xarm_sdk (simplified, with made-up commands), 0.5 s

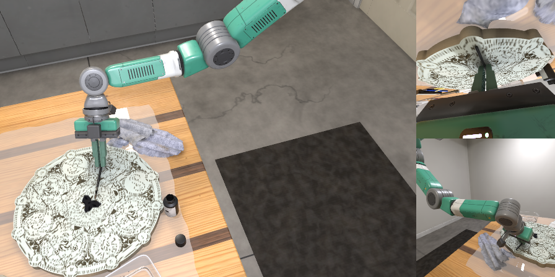R 166 -641 36, 59 -13 -80, 21 98 0, 5. Base. Camera 814 -501 884, -61 16 -78, 24 97 1
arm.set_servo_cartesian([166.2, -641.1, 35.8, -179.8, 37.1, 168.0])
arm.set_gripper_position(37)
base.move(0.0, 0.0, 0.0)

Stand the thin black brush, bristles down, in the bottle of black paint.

arm.set_servo_cartesian([181.7, -628.1, 90.8, -161.4, 33.9, 190.5])
arm.set_gripper_position(1)
